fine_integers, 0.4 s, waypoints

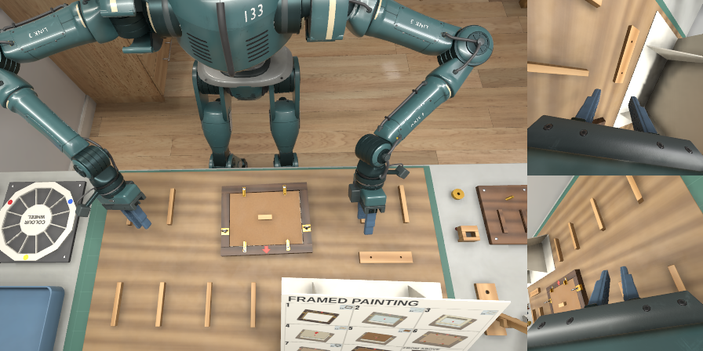R 471 -256 105, 52 31 -80, -13 -89 -43, 20. L 468 328 105, 60 5 -80, 80 5 60, 50. Base. Camera 642 111 923, -35 -5 -94, -1 100 -5
47058,-25649,10514,-26350,3370,-6989,2024,46772,32793,10471,17924,19225,6517,5027,0,0,0

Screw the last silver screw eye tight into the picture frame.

done
